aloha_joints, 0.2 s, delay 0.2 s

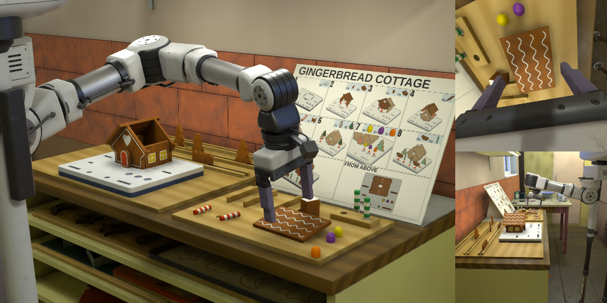R joints 6 105 91 105 86 86 -8, 529 -428 913, 16 -3 -99, -96 21 -17, 98. Torso joints 587. Base. Camera -602 -1051 1360, 80 54 -26, 55 -83 -2
[0.105, 1.824, 1.597, 1.828, 1.496, 1.508, -0.144, 0.89, 0.587, 0.000, 0.000, 0.000]

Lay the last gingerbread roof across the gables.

[0.113, 1.793, 1.648, 1.837, 1.554, 1.469, -0.163, 0.89, 0.587, 0.000, 0.000, 0.000]
